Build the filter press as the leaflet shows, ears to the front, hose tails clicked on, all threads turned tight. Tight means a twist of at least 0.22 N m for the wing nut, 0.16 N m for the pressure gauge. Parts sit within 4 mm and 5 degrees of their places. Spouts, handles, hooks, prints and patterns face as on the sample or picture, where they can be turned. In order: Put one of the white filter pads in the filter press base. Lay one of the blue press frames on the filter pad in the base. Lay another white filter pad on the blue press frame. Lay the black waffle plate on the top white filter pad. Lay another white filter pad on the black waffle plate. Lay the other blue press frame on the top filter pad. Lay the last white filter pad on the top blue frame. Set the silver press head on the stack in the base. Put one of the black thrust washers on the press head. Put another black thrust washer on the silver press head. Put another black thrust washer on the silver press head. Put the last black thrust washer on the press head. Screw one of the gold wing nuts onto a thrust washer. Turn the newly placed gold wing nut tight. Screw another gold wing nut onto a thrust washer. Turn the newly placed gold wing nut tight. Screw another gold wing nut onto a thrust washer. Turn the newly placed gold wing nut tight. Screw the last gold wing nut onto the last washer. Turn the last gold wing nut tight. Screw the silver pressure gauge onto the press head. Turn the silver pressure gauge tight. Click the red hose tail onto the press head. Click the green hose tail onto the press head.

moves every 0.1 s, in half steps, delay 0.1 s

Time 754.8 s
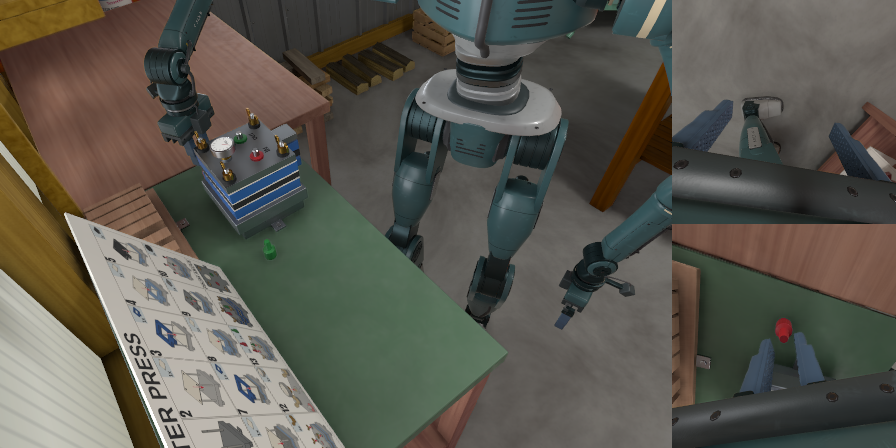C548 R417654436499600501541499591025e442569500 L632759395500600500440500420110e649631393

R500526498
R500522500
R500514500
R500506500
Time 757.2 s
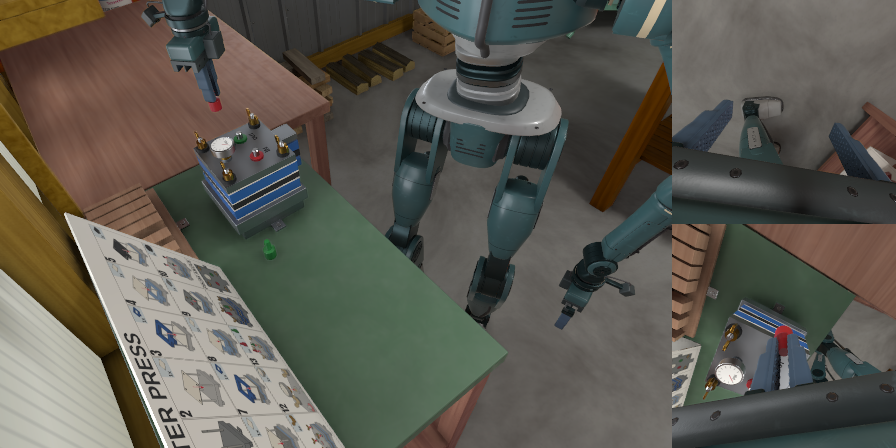C548 R437611432499600500517500598011e446561507 L632759395500600500440500420110e649631393

R562460441500468500500
R558480439500470500500e469536426
R548506443500474500500e476528433
R539528444500476500500
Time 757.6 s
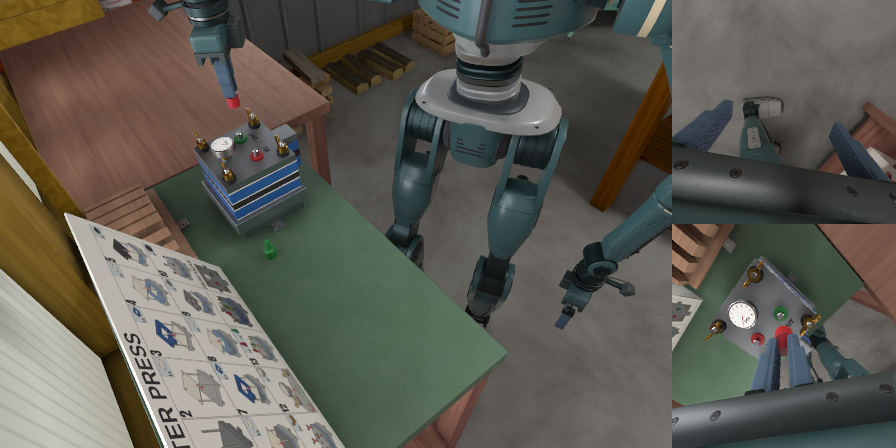C548 R449606420499600500496500600011e440568492 L632759395500600500440500420110e648631393

R529544449500480498500
R522548456500486498500
R516540467500490500500
R511528476498492500500
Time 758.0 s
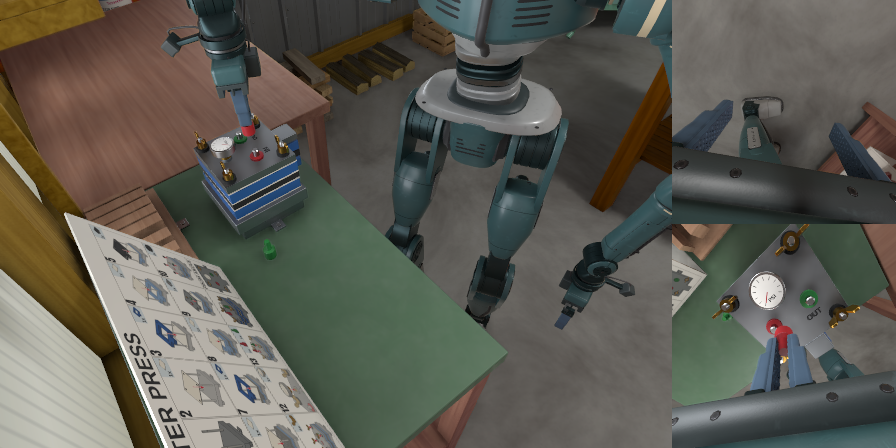C548 R454615411500600501484499599011e438574482 L632759395500600500440500420110e648631393

R506514485
R503506493500498500500
hold
hold
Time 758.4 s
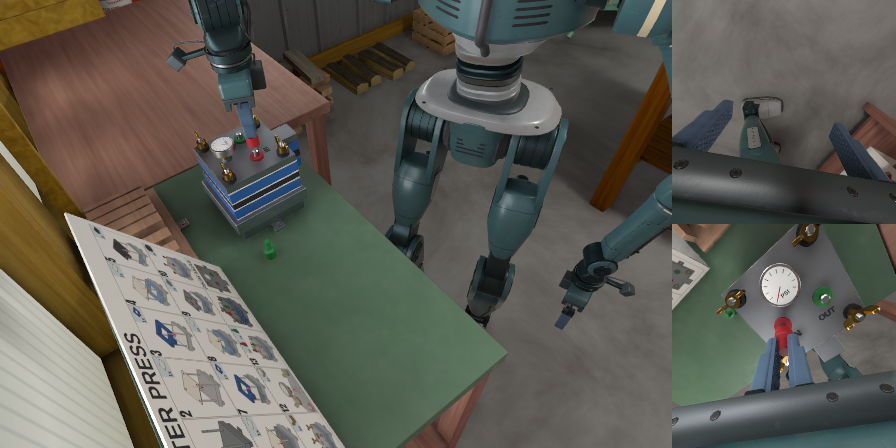C548 R455617409500600501482499598011e438575480 L632759395500600500440500420110e648631393

R500500500
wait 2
R500506498
R502510498
R502514498
R500514500
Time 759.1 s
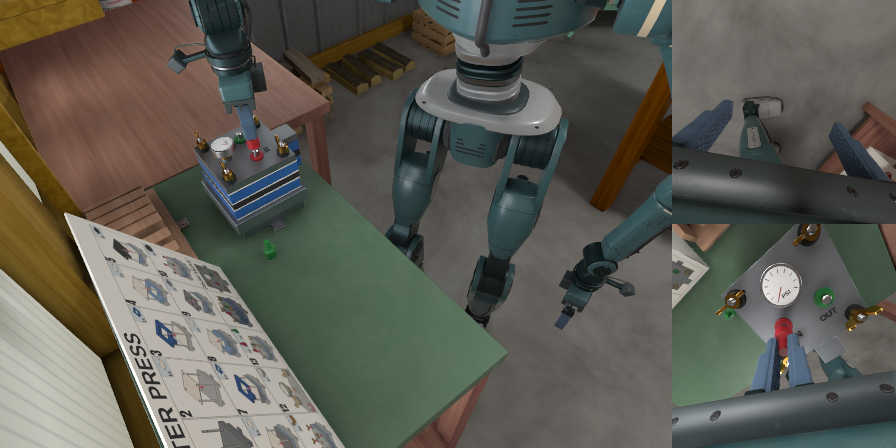C548 R455619408500600500482500598011e438576480 L632759395500600500440500420110e648631393

R500514500
R500516500
R500520500
R500524500
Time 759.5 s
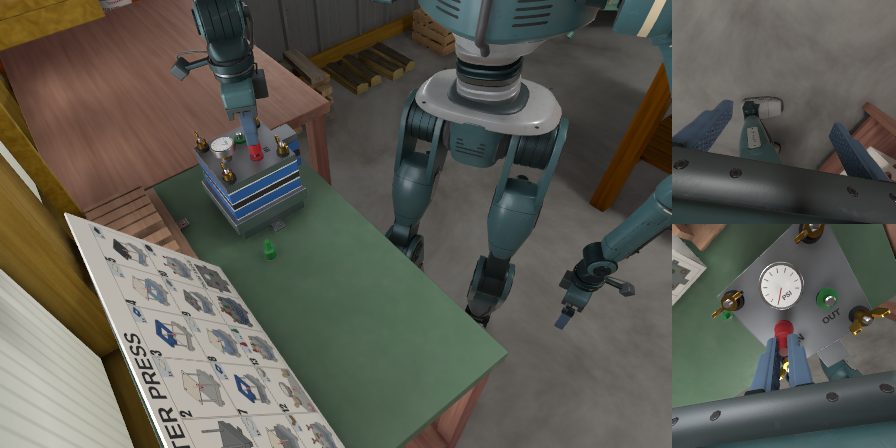C548 R455621408500600500482500598011e438577481 L632759395500600500440500420110e648631393

R500530500
R500538500
R500536500
hold
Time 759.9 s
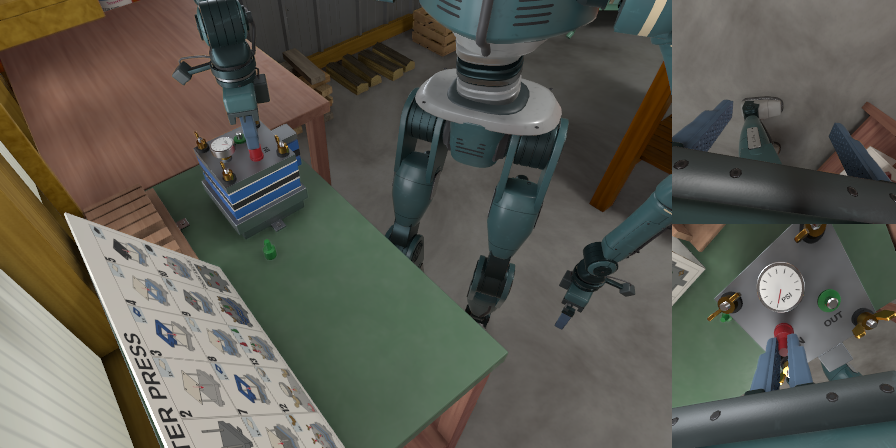C548 R455623408499600500482500598011e438577481 L632759395500600500440500420110e648631393

hold
R500512500
R500498500
R500496500
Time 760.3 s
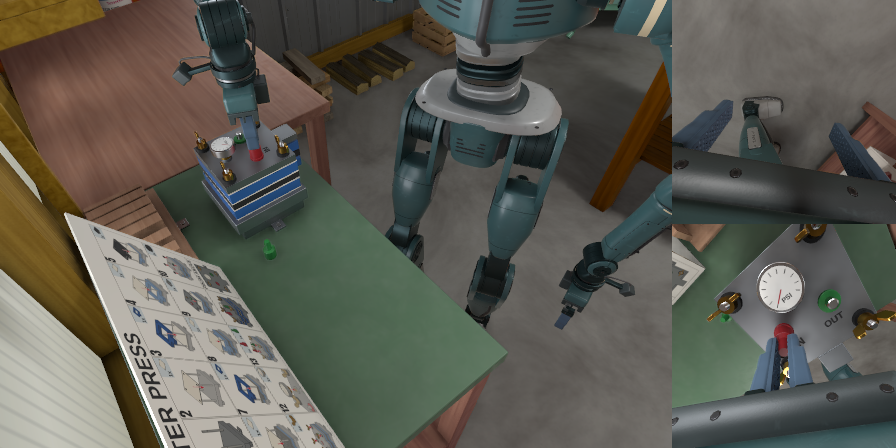C548 R455623408500600500482500598011e438577481 L632760395500600500440500420110e648631393

R500494500
hold
hold
R500500500
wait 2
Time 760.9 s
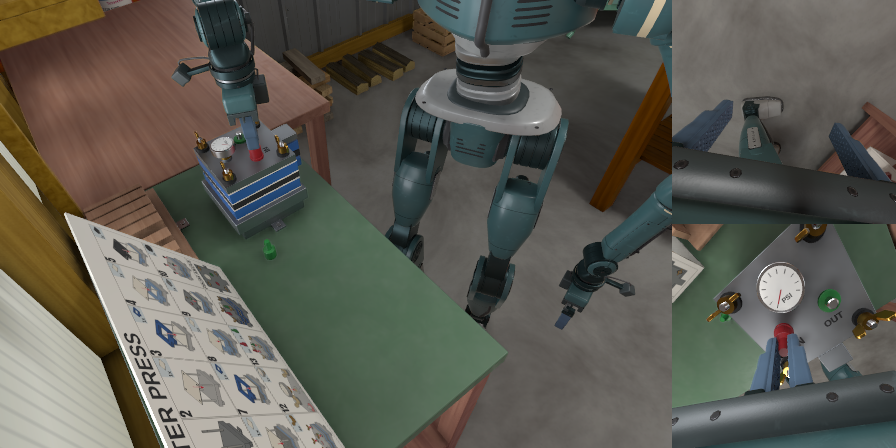C548 R455623408500600501482500598011e438577481 L632759395500600500440500420110e648631393

hold
R500500500500500500510
hold
hold
hold
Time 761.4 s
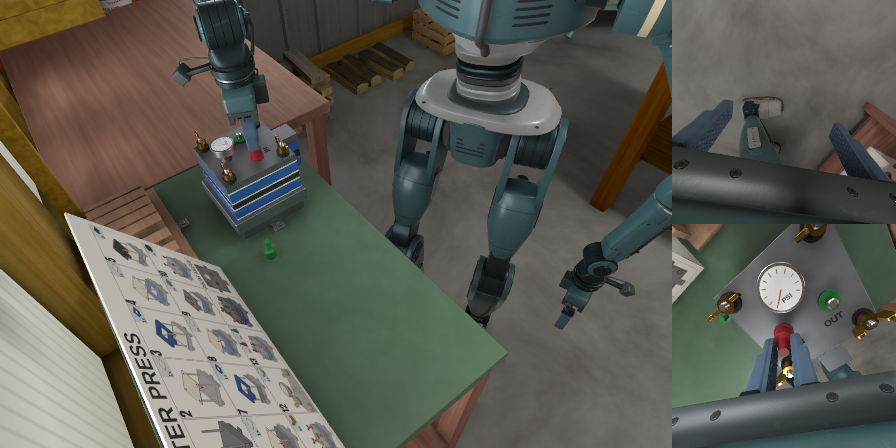C548 R455623408500600500482500598021e438577481 L632759395500600500440500420110e648631393

R500496500
R500486500
R502476498500498500500
R501470496500496500500
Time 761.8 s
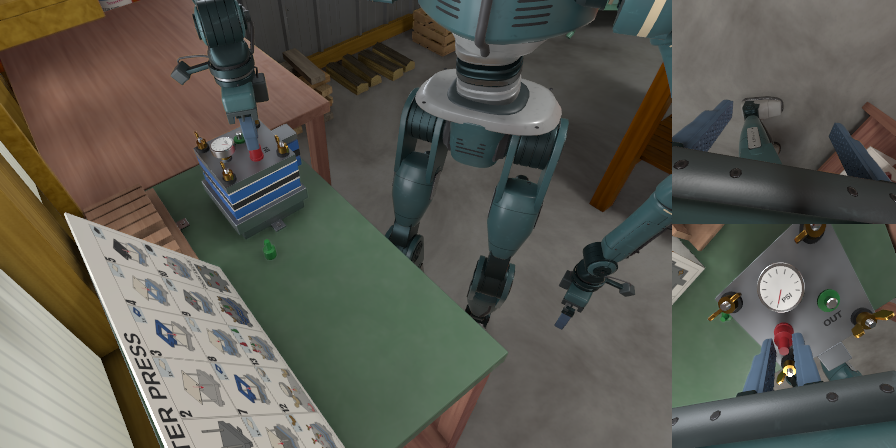C548 R455621408500600500482500598021e438576480 L632759395500600500440500420110e648631393

R503470492500488500500
R506476485500478500500
R509486477500468500500
R510492472500462500500
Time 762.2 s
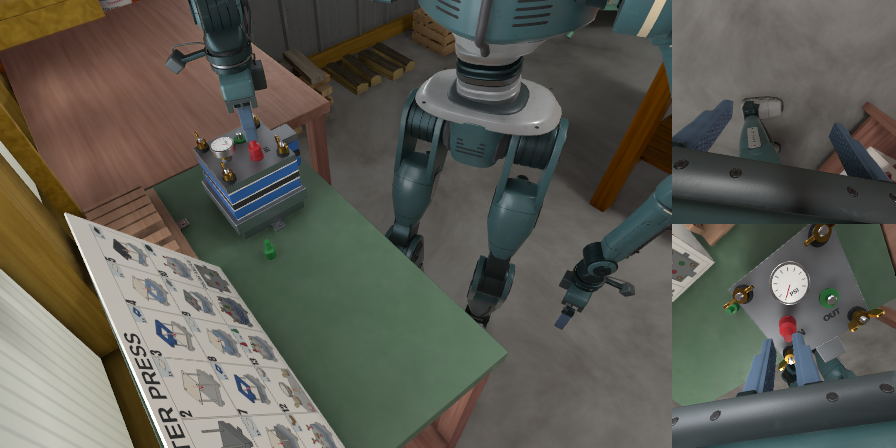C548 R456616406500600500470500595021e437577476 L632759395500600500440500420110e648631393

R512494472500460500500
R512494472500460500500
R510494472500462500500
R510494472500462500500
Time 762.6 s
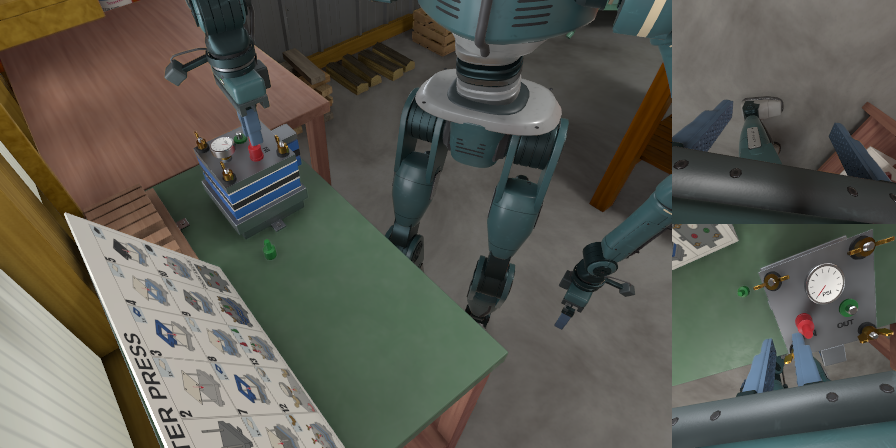C548 R459614400500600500444500583021e437578468 L632759395500600500440500420110e648631393

R510496470500460500500e500490470
R510504468500462500500e500486470
R507516465500462500500
R502536459498462500500
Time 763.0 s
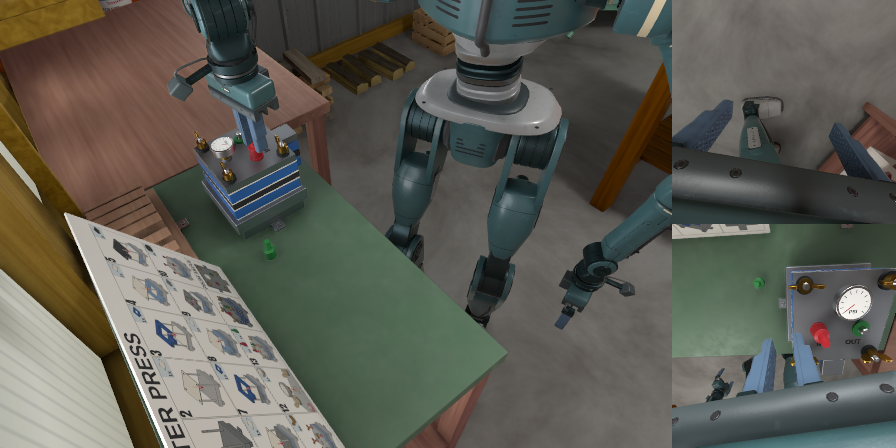C548 R460614393500600501423500564021e438577461 L632759395500600500440500420110e648631393

R498554456498460500504
R496568454500460500500
R496574454500462500500
R494574460500462500500
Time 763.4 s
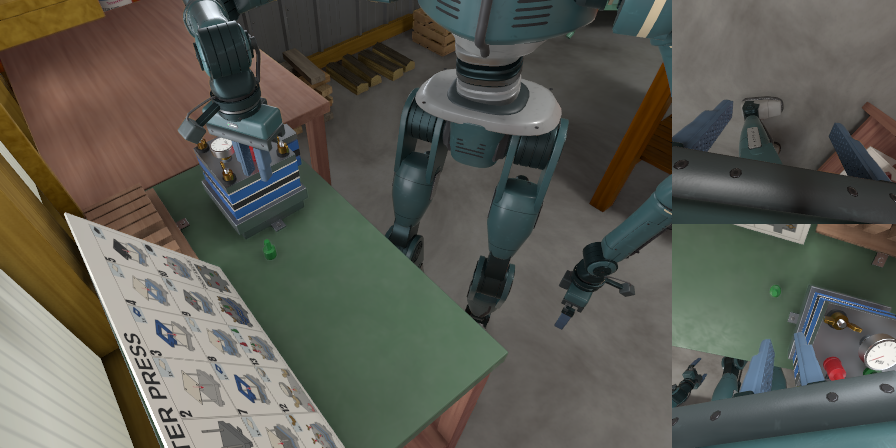C548 R460626384500600501408500540025e440583454 L632759395500600500440500420110e648631393

R496570470498460500500
R495564482498460500500
R497558490498462500500
R497552494500466500500
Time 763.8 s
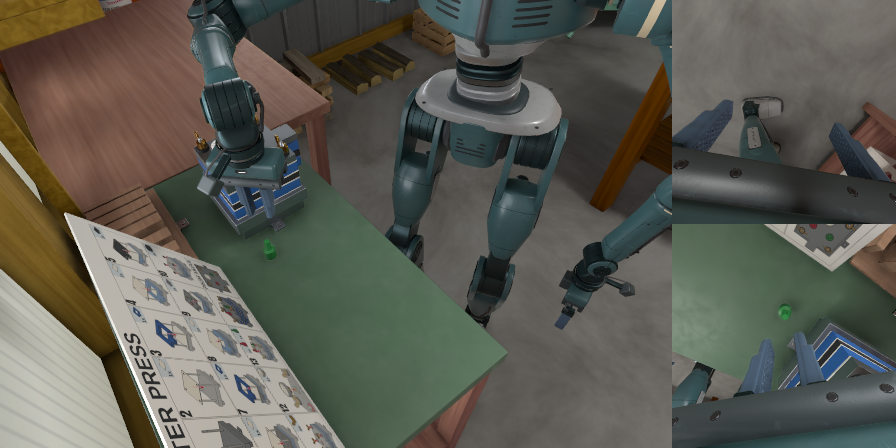C548 R459641379500600501401500512025e442587452 L632759395500600500440500420110e648631393

R497544494500472500500
R497534496498478500500
R498524498498486500500
R500512498500492500500
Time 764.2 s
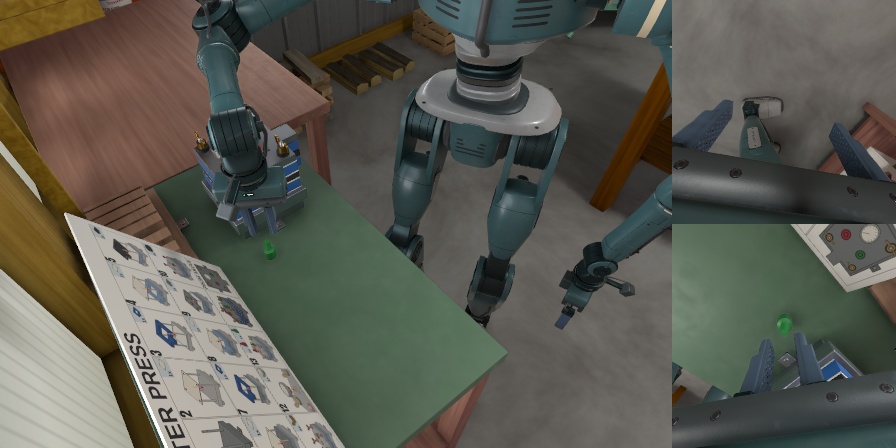C548 R458650378500600500400500492025e443590451 L632759395500600500440500420110e648631393

hold
R500502500
hold
hold
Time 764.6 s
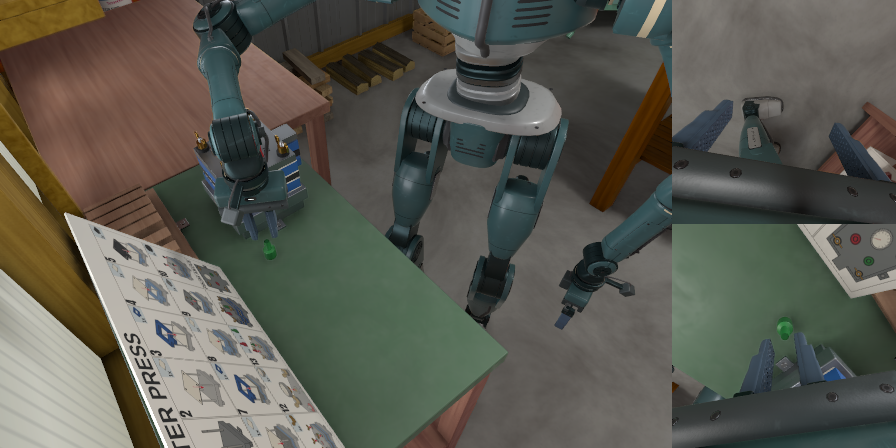C548 R458651378500600501400500490025e443590451 L632759395500600500440500420110e648631393

hold
R500502500
R500506500
R500514500
R498522500
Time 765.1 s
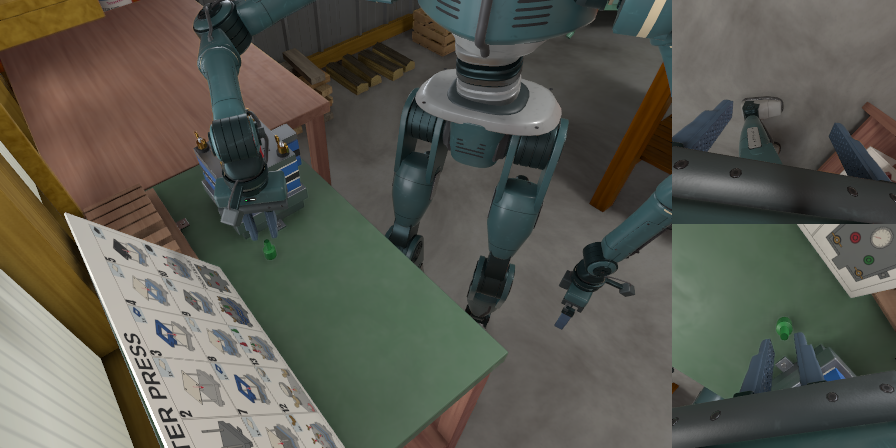C548 R458652378500600500400500490025e443591451 L632759395500600500440500420110e648631393

R498528500
R500532500
R502528500
R500522500
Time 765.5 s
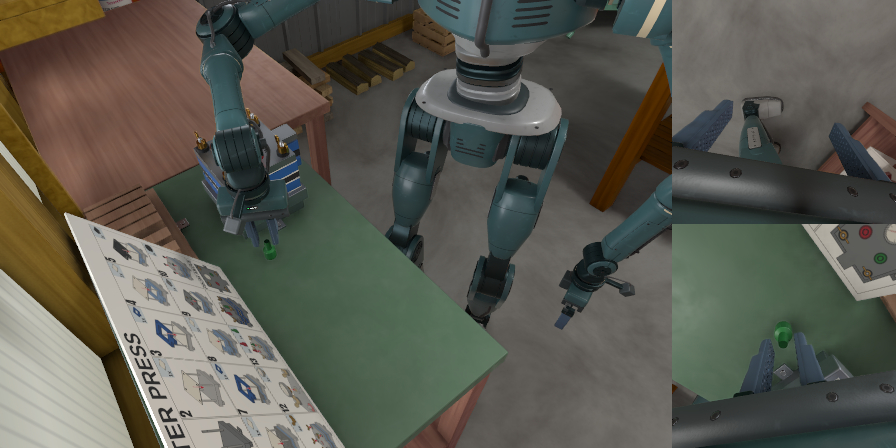C548 R458658378500600501400500490025e444593451 L632759395500600500440500420110e648631393

R500512500
R500506500
hold
hold
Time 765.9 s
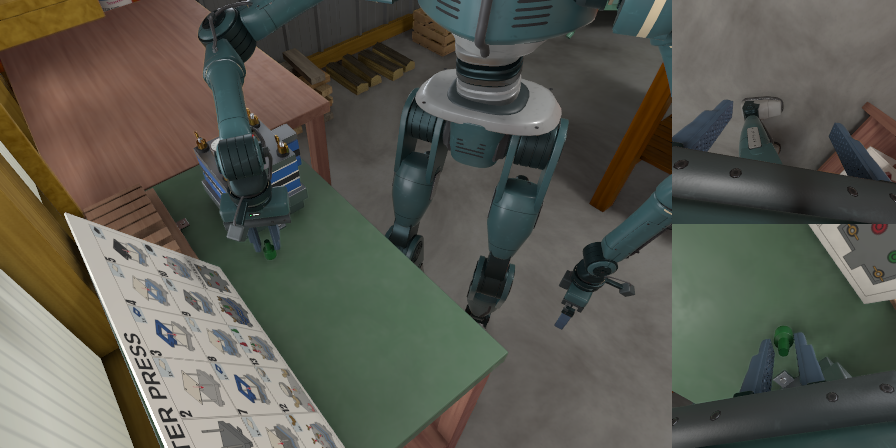C548 R458660378500600501400500490025e444593451 L632759395500600500440500420110e648631393

R500500500500500500476
hold
hold
hold
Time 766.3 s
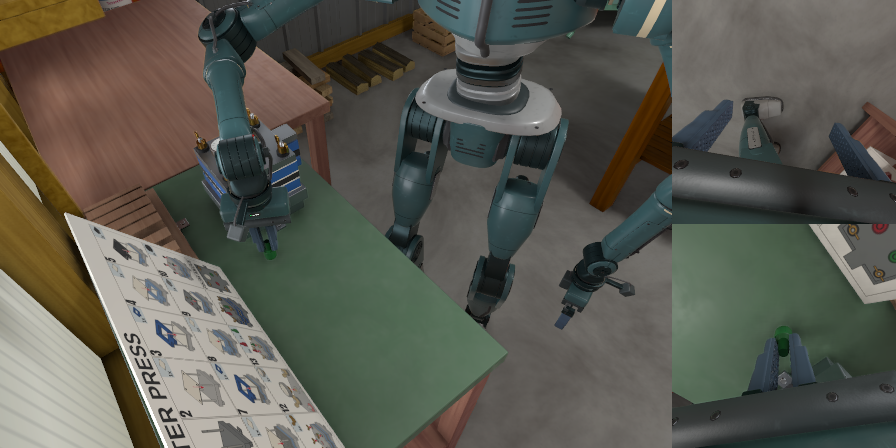C548 R458660378500600501400500490011e444593451 L632759395500600500440500420110e648631393

hold
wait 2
R500492500
R500482500
R500464502
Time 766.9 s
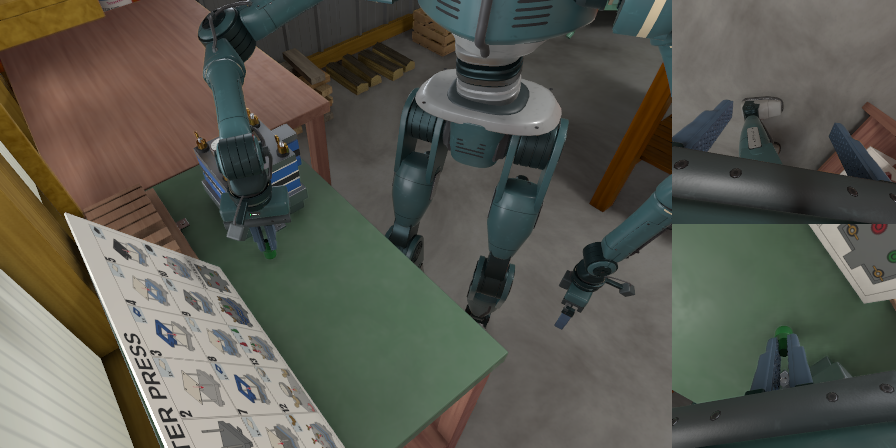C548 R458658378500600500400500490010e444593451 L632759395500600500440500420110e648631393

R501448506
R502424516
R503406524
R506396529
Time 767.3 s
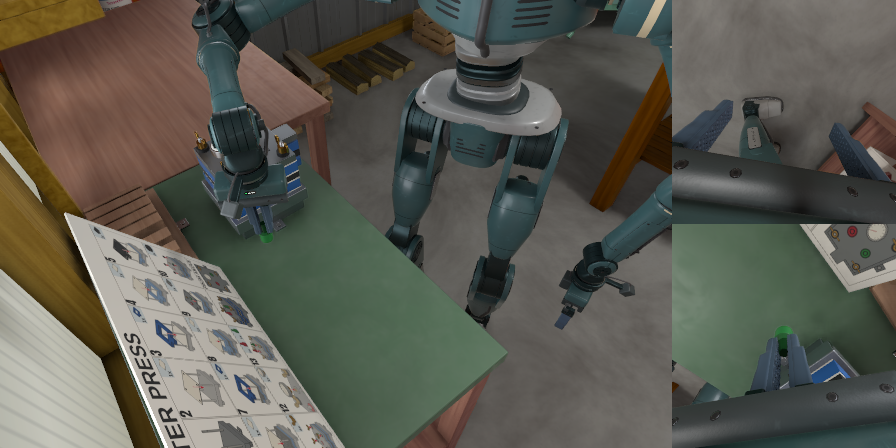C548 R459643381500600500400500490010e441587454 L632759395500600500440500420110e648631393

R506394529
R506392529
R504392532
R502402540
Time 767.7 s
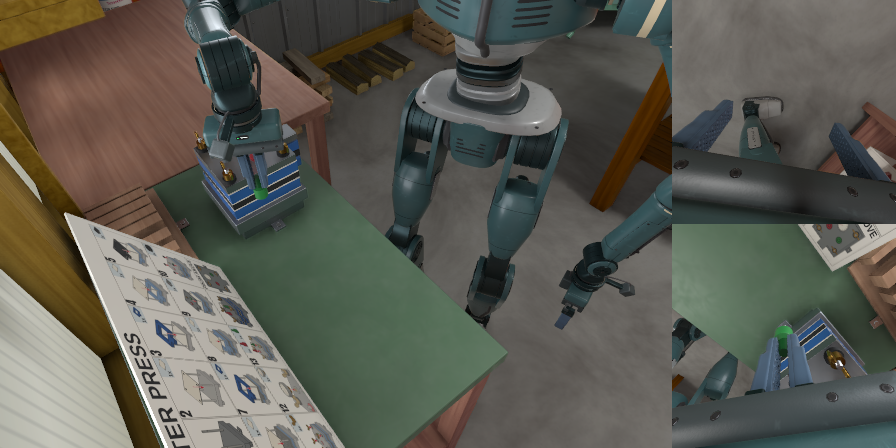C548 R460621387500600500400500490010e439579458 L632759395500600500440500420110e648631393

R495418551
R485436569
R480454584
R472474591
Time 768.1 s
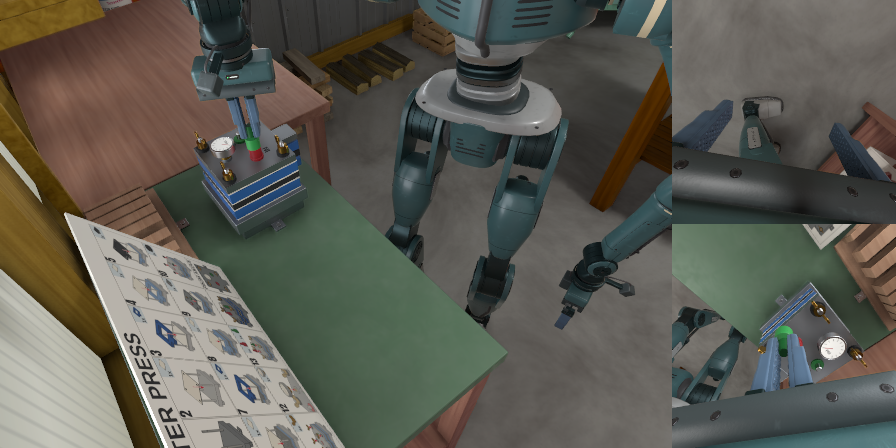C548 R458606401500600500400500490010e437573470 L632759395500600500440500420110e648631393

R470494587
R468514573
R466532557
R467542541
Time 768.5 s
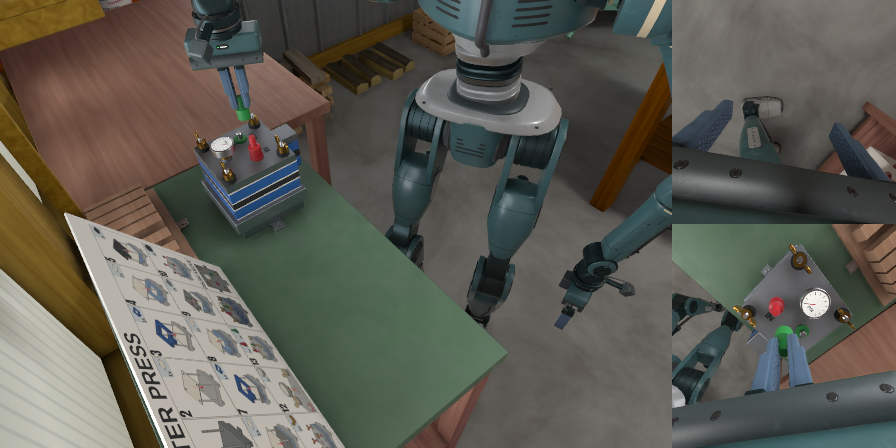C548 R451608416500600500400500490010e439569489 L632759395500600500440500420110e648631393

R470546531
R476540519
R484528512
R491516507
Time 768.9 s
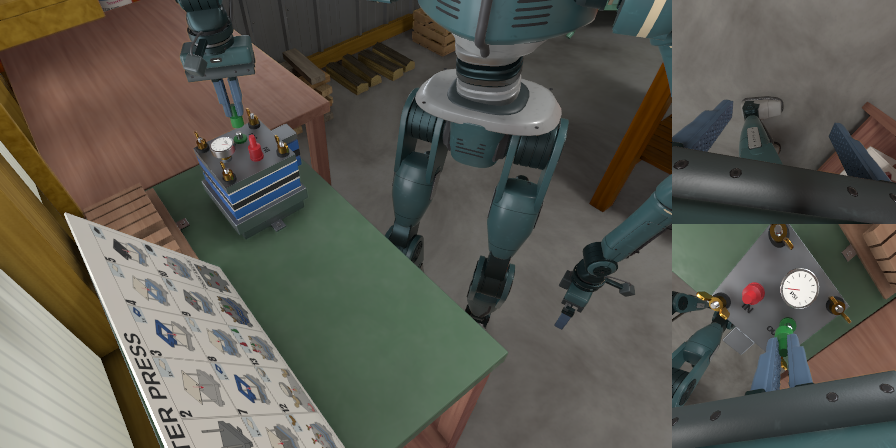C548 R446616421500600500400500490010e441567496 L632759395500600500440500420110e648631393

R495508505
hold
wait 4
R502500498
hold
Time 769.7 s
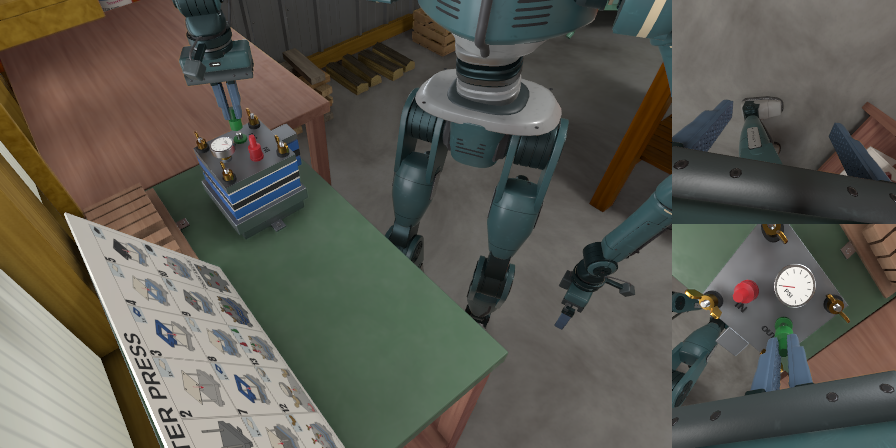C548 R445617422500600501400500490010e441567497 L632759395500600500440500420110e648631393

hold
hold
R500504500
R500510500502500498500
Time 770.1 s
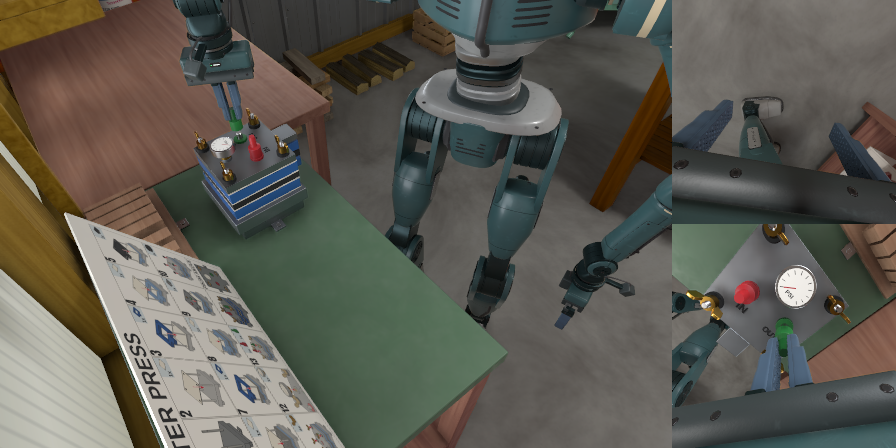C548 R446618422500600500400500490010e441567496 L632759395500600500440500420110e648631393

R500514500
R500514500
R500514500
R500516502
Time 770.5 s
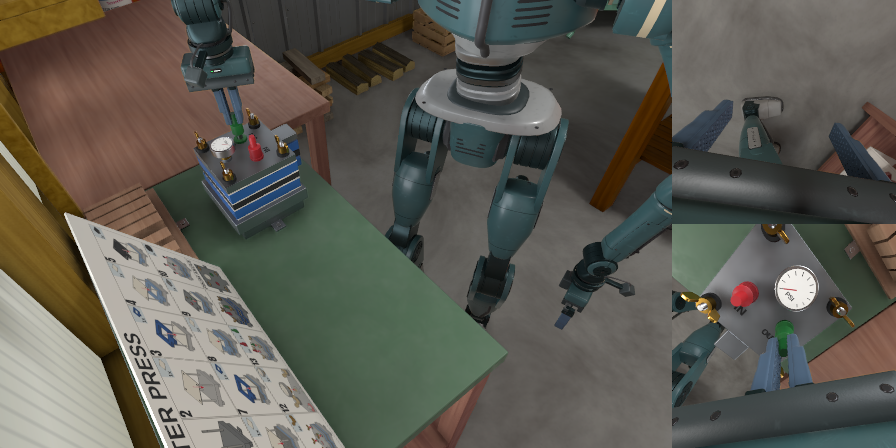C548 R446620422501600501400501490010e441568496 L632759395500600500440500420110e648631393

R500520500
R500524500
R500530500
R500536500
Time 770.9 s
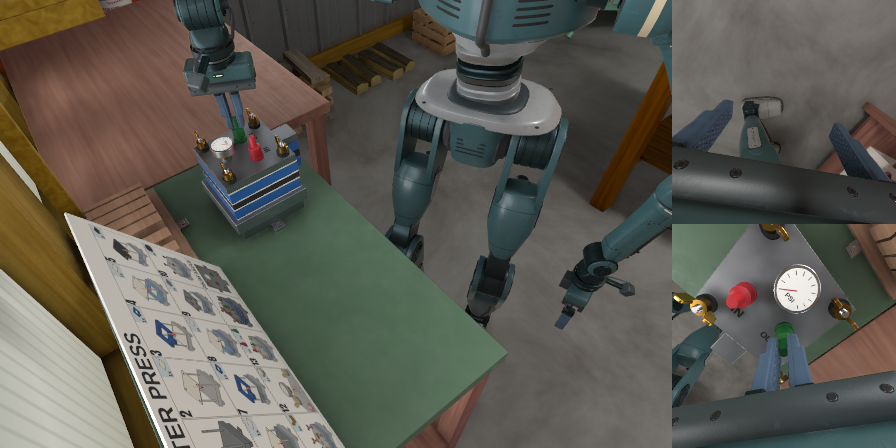C548 R445622422500600501400500490010e441568496 L632759395500600500440500420110e648631393

R500536500
hold
hold
R500512500
R500498500
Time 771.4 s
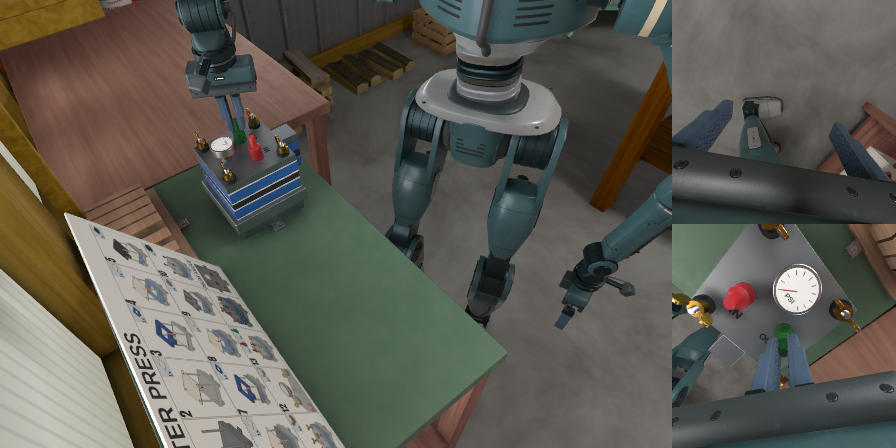C548 R445623422500600501400500490010e441568496 L632760395500600500440500420110e648631393

R500494500
hold
hold
R500500500
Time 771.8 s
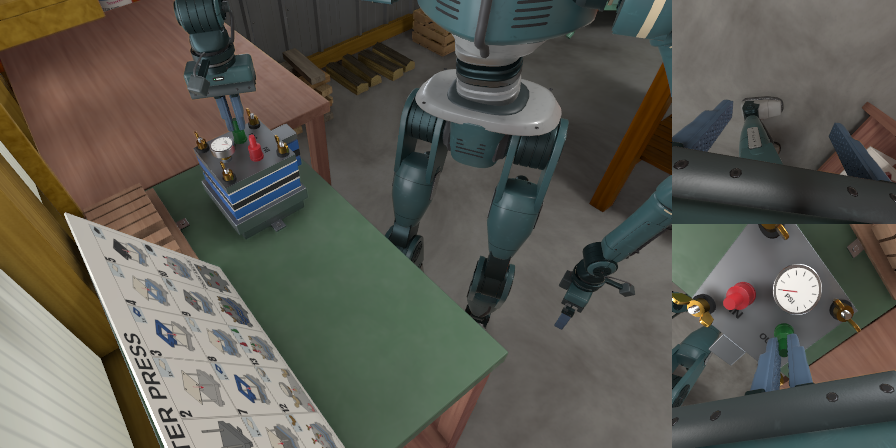C548 R445623422501600501400501490010e441568496 L632759395500600500440500420110e648631393

hold
hold
hold
R500500500500500500510
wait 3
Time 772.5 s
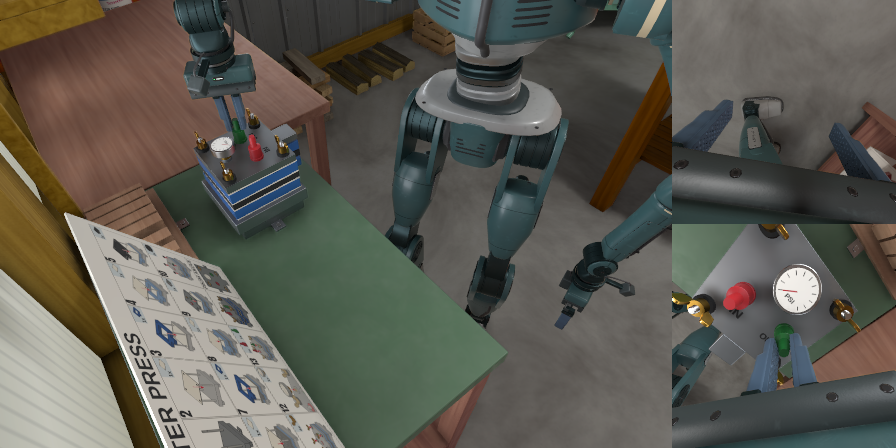C548 R445623422501600501400501490020e441568496 L632759395500600500440500420110e648631393

hold
R502492500
R502482500
R500472502
R501466506
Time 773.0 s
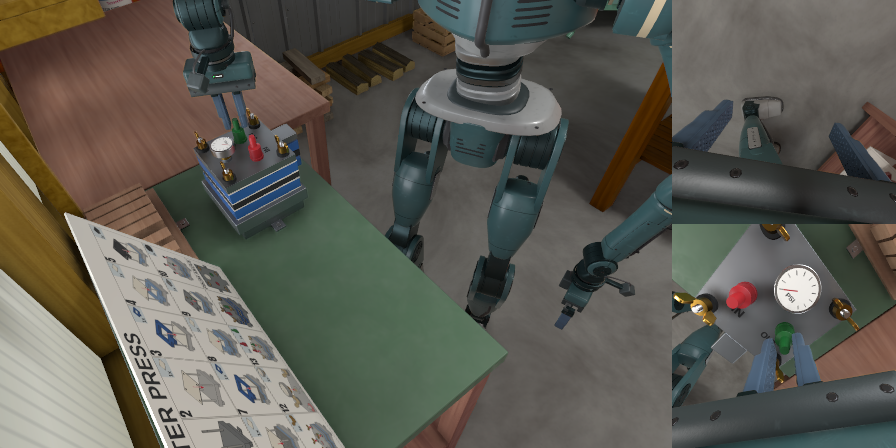C548 R446621422501600501400501490020e441568496 L632759395500600500440500420110e648631393

R507464519
R513466537500500500540
R519466550500500500540
R520468556500500500540
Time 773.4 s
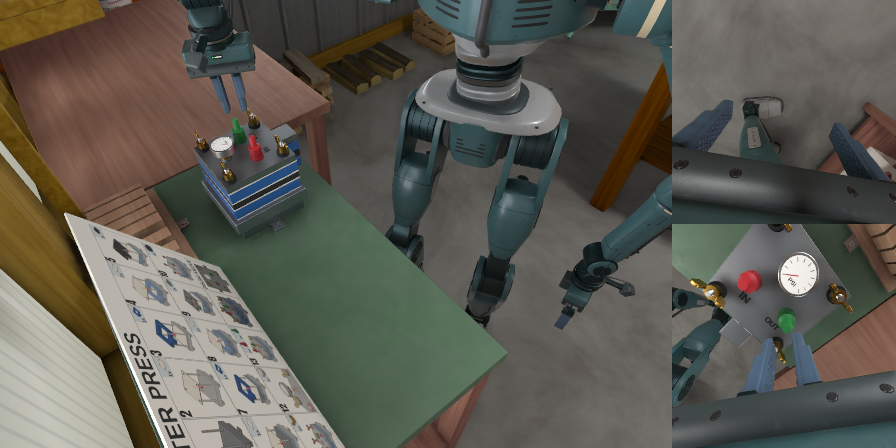C548 R447613427501600501400501490028e444564503 L632759395500600500440500420110e648631393

R520470556500500500540
R520470556500500500540
R519472552502500500540
R519474548502500500540
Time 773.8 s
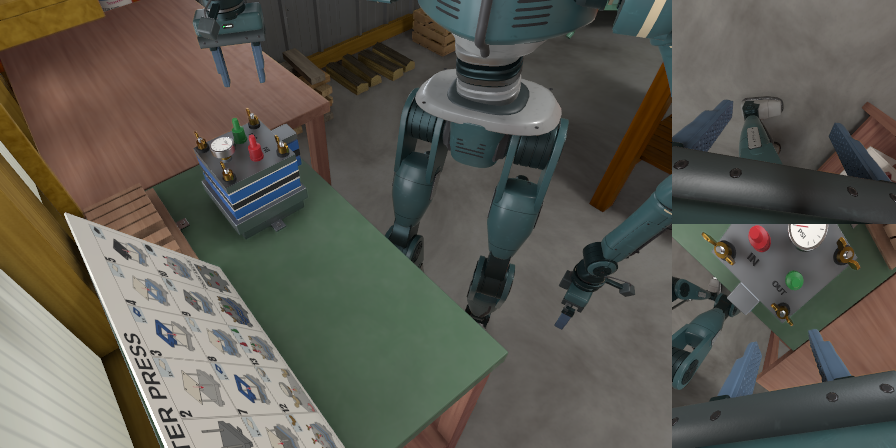C548 R452607439500600501400500490064e451557515 L632759395500600500440500420110e648631393

R514480538500500500540e529492534
R510486529500500498533e524496529
R506492517
R503494510
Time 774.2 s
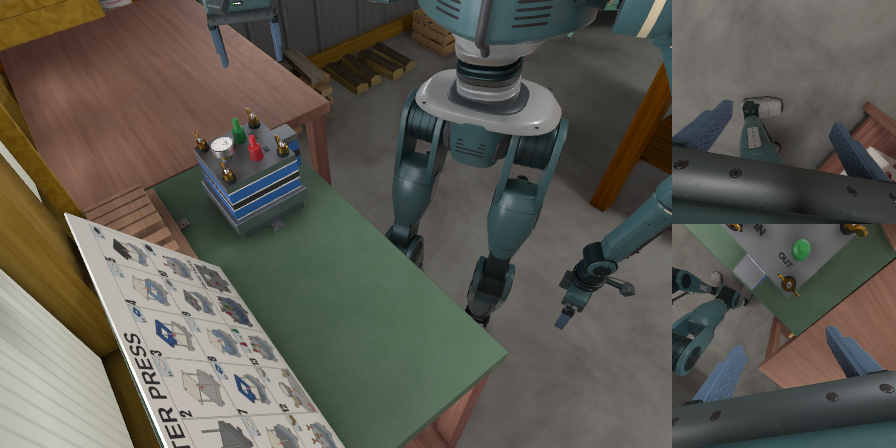C548 R455603446501600501400501490100e456555521 L632759395500600500440500420110e649631393

hold
hold
hold
hold
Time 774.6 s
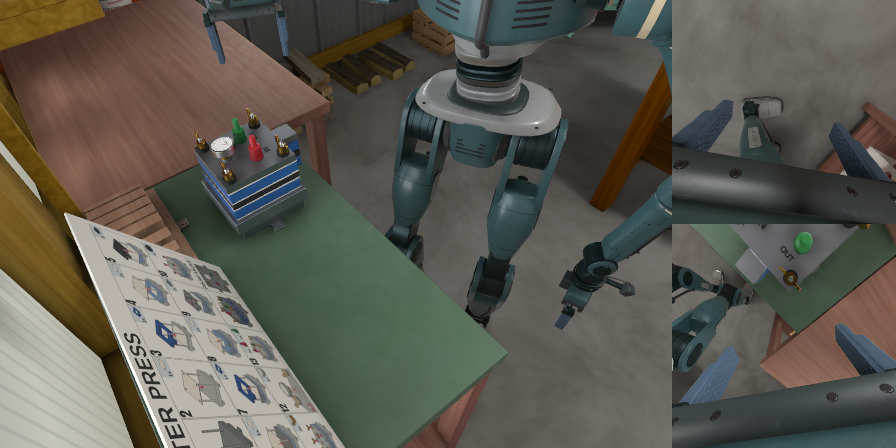C548 R455602447501600501400501490110e456555521 L632759395500600500440500420110e649631393

hold
hold
hold
hold
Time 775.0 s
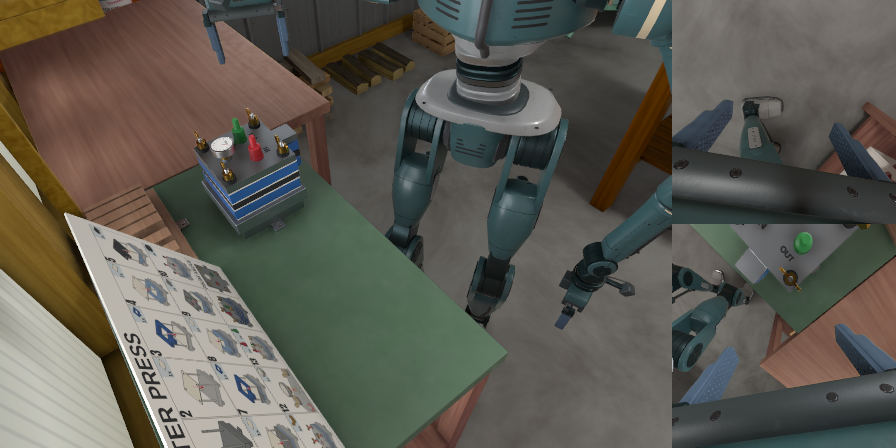C548 R455602447501600501400501490110e456555521 L632759395500600500440500420110e649631393

hold
hold
hold
hold
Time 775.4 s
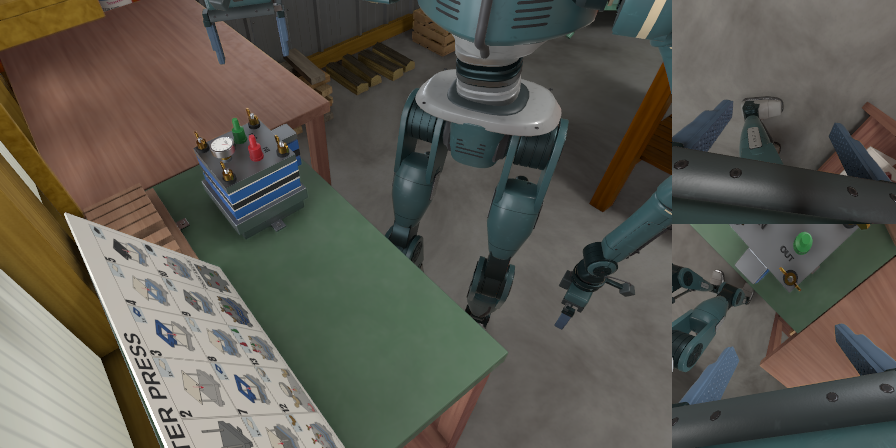C548 R455602447501600501400501490110e456555521 L632759395500600500440500420110e649631393

done
